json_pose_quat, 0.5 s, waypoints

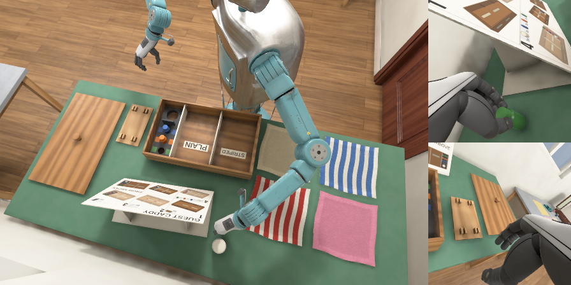R 455 -130 213, 0 0 -100, 100 9 0, 50, tips 15 15 124, 21 79 126, 4 79 126. L 401 622 63, 0 0 -100, -100 -8 0, 15, tips 15 -30 124, 21 -60 125, 4 -60 125. Base. Camera 415 665 1063, -10 -36 -93, -93 36 -4
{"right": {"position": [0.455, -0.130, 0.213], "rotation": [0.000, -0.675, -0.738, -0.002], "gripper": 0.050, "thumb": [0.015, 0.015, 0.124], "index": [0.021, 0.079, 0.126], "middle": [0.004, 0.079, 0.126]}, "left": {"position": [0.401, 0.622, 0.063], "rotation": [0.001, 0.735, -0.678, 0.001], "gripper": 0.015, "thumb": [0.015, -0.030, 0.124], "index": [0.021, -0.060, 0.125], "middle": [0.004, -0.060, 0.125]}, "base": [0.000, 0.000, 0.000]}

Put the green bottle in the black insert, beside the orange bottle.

{"left": {"position": [0.398, 0.622, 0.073], "gripper": 0.000, "thumb": [0.018, -0.049, 0.118], "index": [0.020, -0.046, 0.120], "middle": [0.004, -0.052, 0.122]}}
